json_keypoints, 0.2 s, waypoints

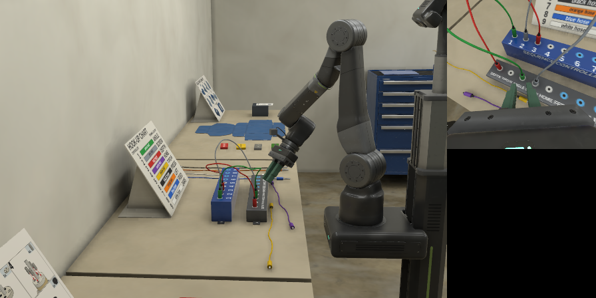R 373 -109 914, 56 32 -76, 48 -88 -2, 20. Base. Camera 369 1689 1487, 9 -96 -25, -100 -8 -2
{"arm": {"points": [305.3, -147.5, 1005.7, 363.1, -91.5, 914.5, 382.3, -126.7, 913.8]}, "base": [0.0, 0.0, 0.000]}

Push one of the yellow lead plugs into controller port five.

{"arm": {"points": [302.7, -124.5, 1029.8, 355.1, -56.1, 942.9, 372.7, -99.7, 932.6]}}
